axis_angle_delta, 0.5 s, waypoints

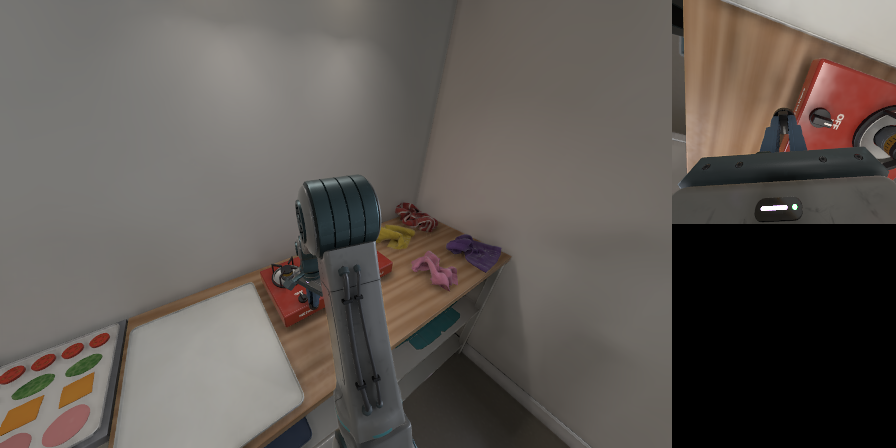R 477 -90 110, 0 0 -100, 90 43 0, 11. Base. Camera 1 104 711, 74 -44 -51, -51 -86 0

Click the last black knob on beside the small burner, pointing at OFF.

position: 3.8 -15.7 2.7; rotation: -0.01 0.00 1.00 34.4; gripper: 0.0
base: 0.0 0.0 0.0
